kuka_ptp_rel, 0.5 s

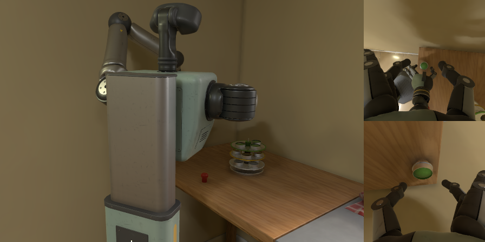R joints 88 -8 -105 86 -50 -18 33, 486 245 69, 27 42 -87, -83 56 1, 75, tips 0 -47 145, 23 102 129, 0 45 146, -23 103 129. L joints 148 21 -138 122 -73 18 -40, 498 278 299, 24 44 -87, 87 -49 0, 59, tips 0 40 145, 23 -101 131, 0 -38 147, -23 -102 129. Torso joints 719. Base. Camera -836 -468 582, 88 41 -22, 42 -91 1

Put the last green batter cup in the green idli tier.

R: PTP_REL {A1 -1.82, A2 -0.13, A3 -1.54, A4 -1.29, A5 2.23, A6 -1.09, A7 -1.82}
R: GRIP(56.6)
R: SET_thumb({thumb_x 0.0, thumb_y 10.8, thumb_z 0.0})
R: SET_middle({middle_x 0.0, middle_y -10.5, middle_z 0.1})
L: GRIP(59.7)
